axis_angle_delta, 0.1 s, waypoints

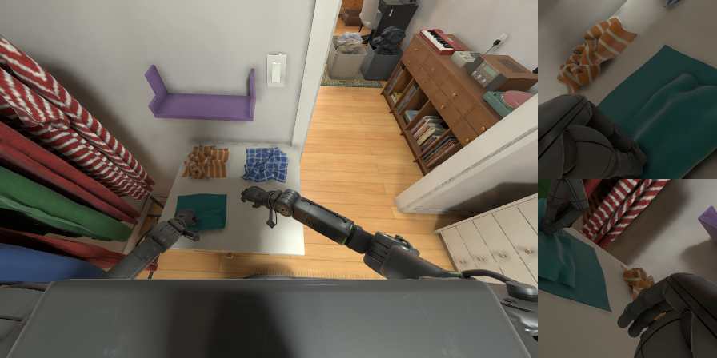R 434 88 887, 16 30 -94, 44 83 34, 30, tips 13 18 105, 18 61 105, 3 61 105, -11 61 103, -23 62 91. L 361 304 849, 0 0 -100, -100 -5 0, 0, tips 12 -39 105, 18 -42 105, 3 -38 105, -11 -38 102, -23 -40 92. Base. Head 0 57. Camera 129 17 1547, 54 -1 -84, 0 -100 1

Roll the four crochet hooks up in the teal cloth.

right position: 0.0 -0.1 0.0; rotation: 0.11 -0.23 -0.97 0.4; gripper: 3.1; thumb: 0.0 0.0 0.0; little: 0.0 -0.1 0.0
left position: -0.1 -0.1 0.5; rotation: -0.64 0.72 -0.28 0.5; gripper: 0.0; thumb: 0.2 -1.3 -0.5; index: -0.1 0.9 -0.3; middle: 0.1 0.3 -0.1; ring: 0.0 0.0 0.0; little: 0.0 0.0 0.0
base: 0.0 0.0 0.1
head: 0.2 -0.6
